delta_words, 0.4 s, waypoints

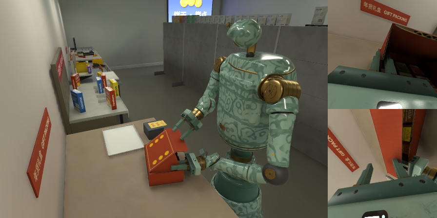R 67 532 864, -71 59 -39, 61 79 10, 57. L 34 645 753, -98 -4 -18, -18 -2 98, 14. Base. Camera 742, -1 42 91, 100 1 0

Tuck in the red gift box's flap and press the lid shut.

R left 1 down 1 tipaway 0 open 1 L right 30 away 5 tipaway 0 B500500500
